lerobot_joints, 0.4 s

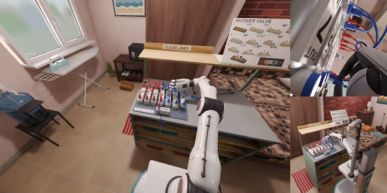R joints 11 65 44 29 123 129, 807 136 971, 53 78 -34, -82 57 4, 0, tips 24 52 153, 26 80 156, 9 64 89, -15 61 80, -31 59 73. Torso joints 470. Base. Head 14 43. Camera 23 175 1541, 71 17 -69, 23 -97 0
{"j1.pos": 10.6, "j2.pos": 64.7, "j3.pos": 44.5, "j4.pos": 29.1, "j5.pos": 122.7, "j6.pos": 128.9, "grip.pos": 0, "thumb_x.pos": 24.4, "thumb_y.pos": 52.1, "thumb_z.pos": 153.0, "index_x.pos": 25.9, "index_y.pos": 80.1, "index_z.pos": 156.1, "middle_x.pos": 9.3, "middle_y.pos": 63.9, "middle_z.pos": 89.1, "ring_x.pos": -14.6, "ring_y.pos": 61.2, "ring_z.pos": 79.5, "little_x.pos": -31.2, "little_y.pos": 59.5, "little_z.pos": 72.5, "t1.pos": 469.7, "forward.pos": 0.0, "left.pos": 0.0, "turn_left.pos": 0.0, "pan.pos": 13.5, "tilt.pos": 43.4}

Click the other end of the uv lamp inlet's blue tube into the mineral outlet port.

{"j1.pos": 10.7, "j2.pos": 64.9, "j3.pos": 45.0, "j4.pos": 29.2, "j5.pos": 122.2, "j6.pos": 128.8, "grip.pos": 0, "thumb_x.pos": 28.6, "thumb_y.pos": 75.6, "thumb_z.pos": 141.1, "index_x.pos": 31.2, "index_y.pos": 56.1, "index_z.pos": 141.1, "middle_x.pos": 9.3, "middle_y.pos": 63.9, "middle_z.pos": 89.1, "ring_x.pos": -14.9, "ring_y.pos": 61.6, "ring_z.pos": 79.0, "little_x.pos": -30.5, "little_y.pos": 59.4, "little_z.pos": 72.6, "t1.pos": 469.7, "forward.pos": 0.0, "left.pos": -0.1, "turn_left.pos": 0.0, "pan.pos": 13.5, "tilt.pos": 43.4}
